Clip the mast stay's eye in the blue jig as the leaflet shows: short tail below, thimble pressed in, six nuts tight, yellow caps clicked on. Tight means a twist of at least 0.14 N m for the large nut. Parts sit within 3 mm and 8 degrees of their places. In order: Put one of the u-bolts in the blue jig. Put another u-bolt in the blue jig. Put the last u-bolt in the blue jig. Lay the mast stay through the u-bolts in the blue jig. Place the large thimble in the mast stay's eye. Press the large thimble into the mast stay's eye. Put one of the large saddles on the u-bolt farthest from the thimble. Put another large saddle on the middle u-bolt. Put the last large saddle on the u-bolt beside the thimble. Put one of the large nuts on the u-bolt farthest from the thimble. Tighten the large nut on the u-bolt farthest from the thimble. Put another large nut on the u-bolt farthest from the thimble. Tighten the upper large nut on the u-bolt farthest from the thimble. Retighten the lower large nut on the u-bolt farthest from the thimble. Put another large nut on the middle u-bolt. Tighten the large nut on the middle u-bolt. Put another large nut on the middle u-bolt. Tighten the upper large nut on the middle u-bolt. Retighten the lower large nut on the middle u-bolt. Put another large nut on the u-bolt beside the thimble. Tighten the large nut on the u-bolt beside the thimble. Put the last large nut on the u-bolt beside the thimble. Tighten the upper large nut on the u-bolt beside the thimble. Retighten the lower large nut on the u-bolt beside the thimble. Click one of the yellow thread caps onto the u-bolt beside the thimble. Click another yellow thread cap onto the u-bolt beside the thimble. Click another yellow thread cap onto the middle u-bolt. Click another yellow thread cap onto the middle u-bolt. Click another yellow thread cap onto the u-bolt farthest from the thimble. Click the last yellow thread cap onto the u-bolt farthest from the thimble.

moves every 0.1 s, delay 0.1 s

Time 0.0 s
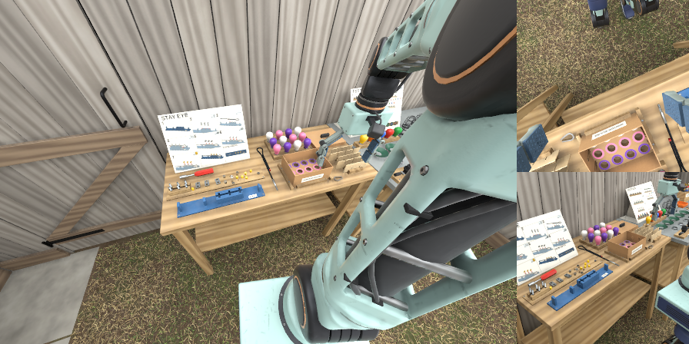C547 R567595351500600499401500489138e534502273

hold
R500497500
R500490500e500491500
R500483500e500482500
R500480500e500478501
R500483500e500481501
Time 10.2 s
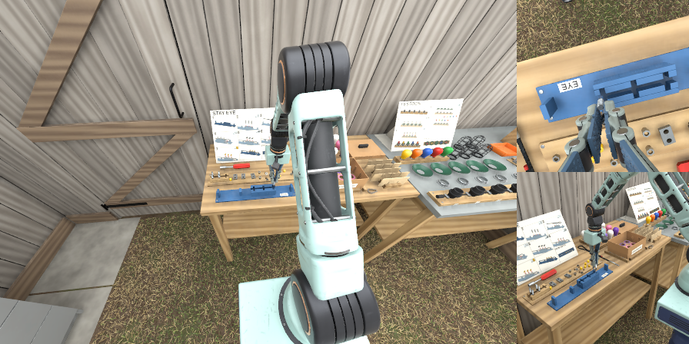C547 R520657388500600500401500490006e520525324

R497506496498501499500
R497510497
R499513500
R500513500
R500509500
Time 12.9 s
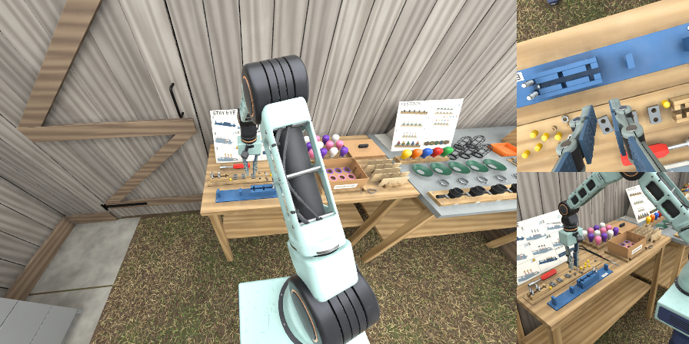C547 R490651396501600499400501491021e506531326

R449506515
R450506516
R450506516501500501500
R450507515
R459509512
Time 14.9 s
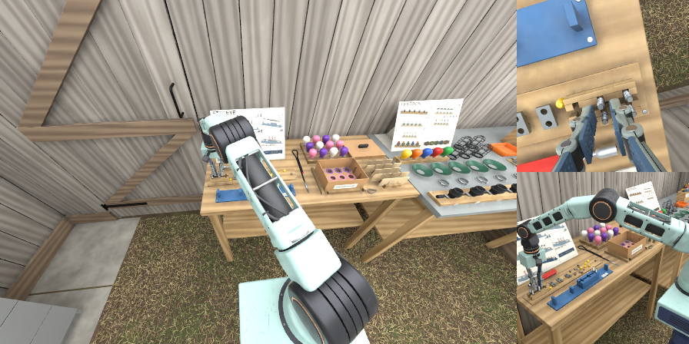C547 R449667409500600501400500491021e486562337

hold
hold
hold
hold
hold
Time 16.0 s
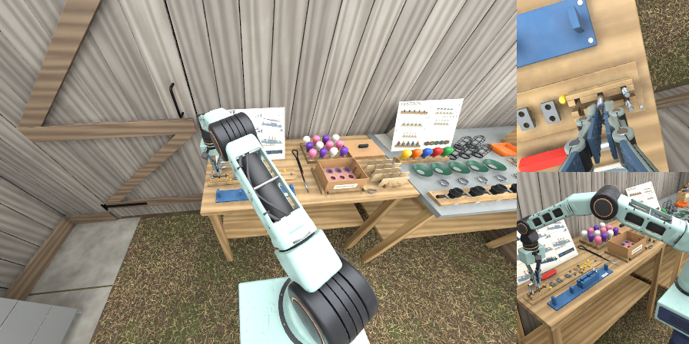C547 R449659409499600501400500491006e487558335

R520473492
R532485487
R541495484
R548500482
R551503481e519473489
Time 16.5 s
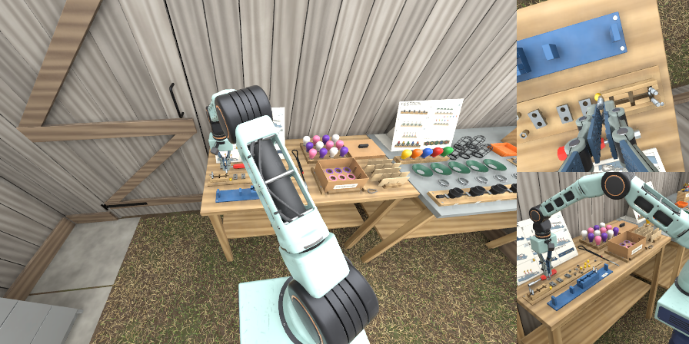C547 R464652403499600501400499491006e494543331

R549503481
R550504480499500499500
R550503481
R550503481
R549504481
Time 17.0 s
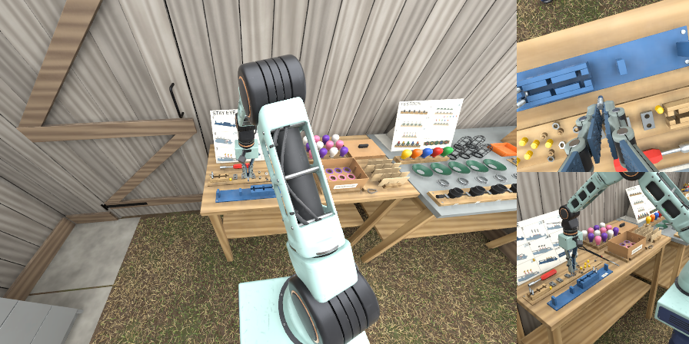C547 R494654391499600501400499491006e508528324

R541507483
R529508488
R516506494
hold
hold
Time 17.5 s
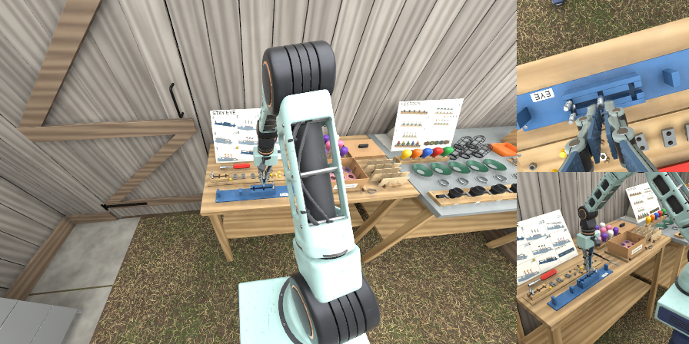C547 R508657385499600500400499491006e515525323

R499500500500500499500
hold
hold
R500504500
R500508500499501500500
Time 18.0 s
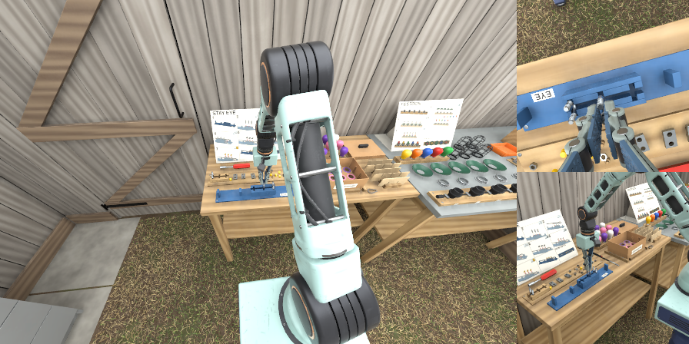C547 R508657385500600500400500491006e514525323

R500511500
R500512501
R500510500
R500507500
R500503500
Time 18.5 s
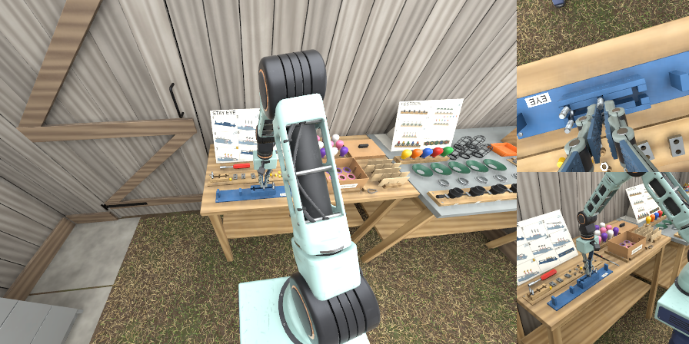C547 R508663385500600499400500491006e513528326

hold
hold
R500501500500500500511
hold
hold
hold
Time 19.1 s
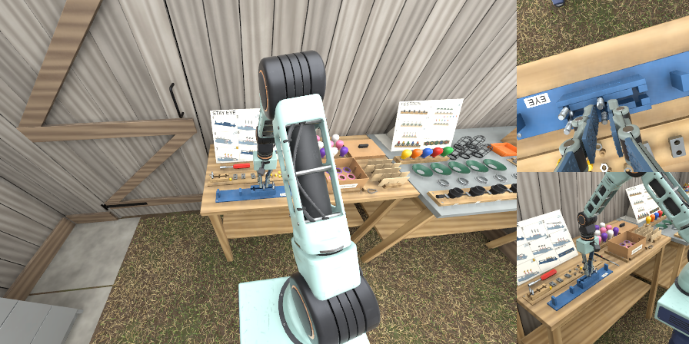C547 R508663385500600499400500491018e513529326

hold
hold
R500491500
R499481500
R497472501
R493469502
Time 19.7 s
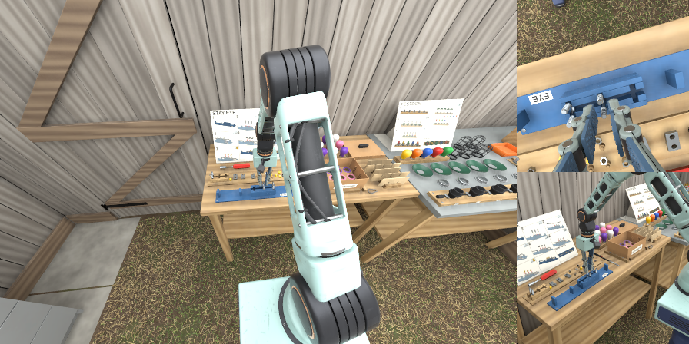C547 R507656385500600499400500492018e514525323

R482475506
R470487510500499500503
R459498513
R453504515
R451506515
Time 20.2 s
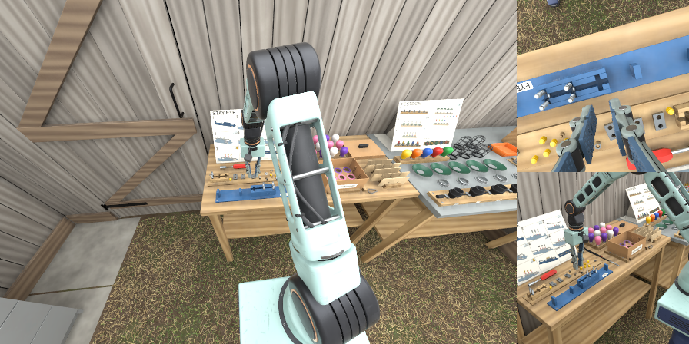C547 R490650391500600499400500491021e507528323

R450506516
R451506516
R452506515
R451506516
R451506516501500501500
